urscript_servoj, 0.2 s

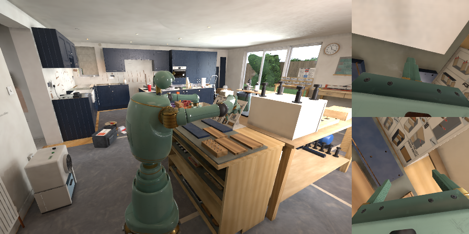R joints 108 18 -95 56 109 -63 -23, 747 -94 1022, 53 31 -79, 85 -27 46, 110. L joints 97 41 -89 64 118 -93 144, 646 313 911, 14 -10 -99, 99 5 13, 0. Torso joints 264. Base. Camera -234 -993 1431, 40 86 -32, 90 -43 -1
servoj([1.8773, 0.3194, -1.6640, 0.9805, 1.8947, -1.0912, -0.3951]) # right
rq_move(0) # right
servoj([1.7011, 0.7098, -1.5611, 1.1247, 2.0653, -1.6291, 2.5167]) # left
rq_move(255) # left
set_torso([0.264])
set_base([0.000, 0.000, 0.0000])

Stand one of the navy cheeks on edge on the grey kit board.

servoj([1.8043, 0.3214, -1.7181, 0.9881, 1.8335, -0.9643, -0.4189]) # right
rq_move(93) # right
servoj([1.6225, 0.6735, -1.4513, 1.0206, 1.9371, -1.3200, 2.3856]) # left
set_torso([0.265])
set_base([0.000, 0.000, -0.0003])
